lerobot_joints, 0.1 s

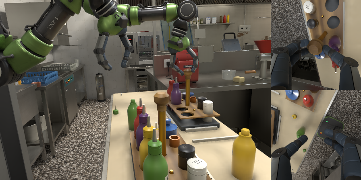R joints 7 -5 140 22 -100 155, 415 -221 1184, 0 0 -100, -88 -47 0, 38, tips 0 -28 145, 12 27 147, -12 26 146. L joints -22 57 32 2 -111 4, 713 -34 1121, 29 -10 -95, -90 29 -31, 29, tips 0 23 145, 12 -23 147, -12 -22 146. Torso joints 827. Base. Camera 415 -814 1238, 9 97 -23, 99 -11 -5
{"right_j1.pos": 7.1, "right_j2.pos": -5.3, "right_j3.pos": 140.3, "right_j4.pos": 22.1, "right_j5.pos": -99.7, "right_j6.pos": 155.5, "right_grip.pos": 30, "right_thumb_x.pos": 0.0, "right_thumb_y.pos": -28.0, "right_thumb_z.pos": 145.4, "right_index_x.pos": 11.5, "right_index_y.pos": 26.9, "right_index_z.pos": 146.7, "right_middle_x.pos": -11.5, "right_middle_y.pos": 26.5, "right_middle_z.pos": 146.4, "left_j1.pos": -21.8, "left_j2.pos": 57.2, "left_j3.pos": 32.2, "left_j4.pos": 1.9, "left_j5.pos": -111.1, "left_j6.pos": 3.9, "left_grip.pos": 23, "left_thumb_x.pos": 0.0, "left_thumb_y.pos": 22.8, "left_thumb_z.pos": 144.8, "left_index_x.pos": 11.5, "left_index_y.pos": -23.3, "left_index_z.pos": 146.6, "left_middle_x.pos": -11.5, "left_middle_y.pos": -22.4, "left_middle_z.pos": 146.2, "t1.pos": 827.4, "forward.pos": 0.0, "left.pos": 0.0, "turn_left.pos": 0.0}

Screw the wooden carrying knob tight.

{"right_j1.pos": 7.1, "right_j2.pos": -5.3, "right_j3.pos": 140.3, "right_j4.pos": 22.2, "right_j5.pos": -99.7, "right_j6.pos": 155.5, "right_grip.pos": 30, "right_thumb_x.pos": 0.0, "right_thumb_y.pos": -28.0, "right_thumb_z.pos": 145.5, "right_index_x.pos": 11.5, "right_index_y.pos": 26.7, "right_index_z.pos": 146.8, "right_middle_x.pos": -11.5, "right_middle_y.pos": 26.8, "right_middle_z.pos": 147.2, "left_j1.pos": -21.9, "left_j2.pos": 57.3, "left_j3.pos": 32.0, "left_j4.pos": -7.8, "left_j5.pos": -109.7, "left_j6.pos": -20.6, "left_grip.pos": 11, "left_thumb_x.pos": 0.0, "left_thumb_y.pos": 7.0, "left_thumb_z.pos": 139.9, "left_index_x.pos": 11.5, "left_index_y.pos": -10.5, "left_index_z.pos": 142.7, "left_middle_x.pos": -11.5, "left_middle_y.pos": -11.7, "left_middle_z.pos": 142.5, "t1.pos": 827.4, "forward.pos": 0.1, "left.pos": 0.0, "turn_left.pos": 0.0}
